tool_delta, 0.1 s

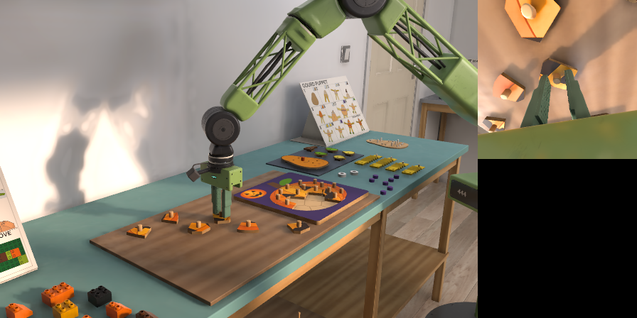R -44 477 1121, 1 100 0, -71 0 71, 25. Base. Camera 497, 0 28 96, 100 0 0

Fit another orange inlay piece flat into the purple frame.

R500500499500500500500 B500500500
